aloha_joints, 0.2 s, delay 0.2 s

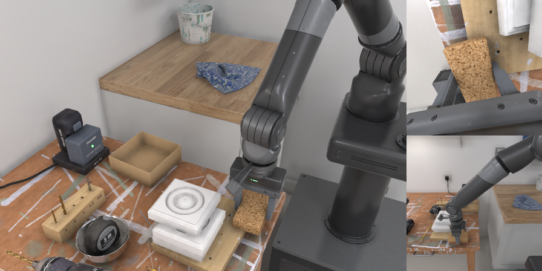R joints -61 40 14 96 -13 45 -11, 247 576 37, 0 0 -100, 100 4 0, 62. Camera 97 1150 647, 36 -74 -57, -90 -43 0
[-1.068, 0.706, 0.240, 1.672, -0.222, 0.786, -0.200, 0.57]

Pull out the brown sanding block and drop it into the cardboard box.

[-1.055, 0.682, 0.244, 1.693, -0.218, 0.789, -0.209, 0.46]
